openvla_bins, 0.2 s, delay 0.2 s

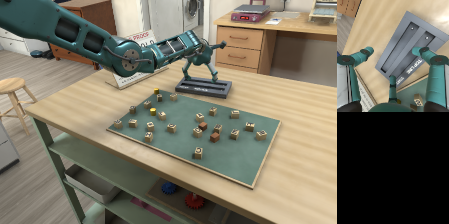R 142 -161 992, 22 51 83, -31 84 -44, 100, tips 0 -58 153, 50 29 153, -50 29 153. Base. Camera 494, -6 -83 -55

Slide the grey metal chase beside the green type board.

128 129 129 128 128 128 172 128 128 128 128 128 128 128 128 128 128 128 128
